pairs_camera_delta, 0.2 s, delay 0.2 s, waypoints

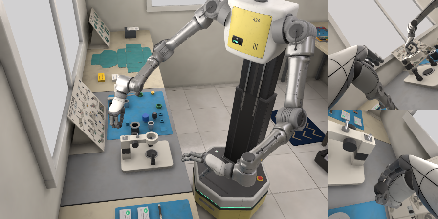R -252 80 1604, -1 81 59, -45 52 -73, 29, tips 14 25 134, 25 70 135, 7 70 135, -11 47 60. L 132 252 1290, -70 37 61, 62 75 24, 104, tips 9 10 133, 25 -112 135, 6 -113 135, -11 -113 131. Base. Camera 1891, 1 -81 -59

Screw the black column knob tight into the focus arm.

R: position x=+26 y=-1 z=-88 rotation rx=+0.0 ry=-21.1 rz=-15.9 grip=-15 thumb thumb_x=+1 thumb_y=+14 thumb_z=-3 index index_x=-1 index_y=-6 index_z=-2 middle middle_x=+0 middle_y=-7 middle_z=-3 ring ring_x=+0 ring_y=+0 ring_z=+0 | L: position x=+0 y=+1 z=+0 thumb thumb_x=+0 thumb_y=+0 thumb_z=+0 middle middle_x=+0 middle_y=+0 middle_z=+0 | base forward=+0 left=+0 turn_left=+0.1
